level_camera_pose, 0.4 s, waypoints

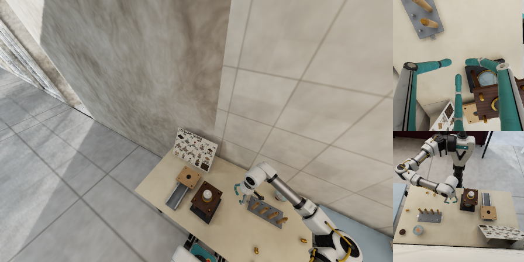R 285 913 292, 0 100 0, -98 0 -20, 34, tips 0 -24 200, 20 12 200, -20 11 200. Base. Camera 1148, 0 71 70, 100 0 0
R571728323500600500402500480034t500500500i500500500m500500500 B500500500

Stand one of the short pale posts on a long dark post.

R605740320500600500402500480034
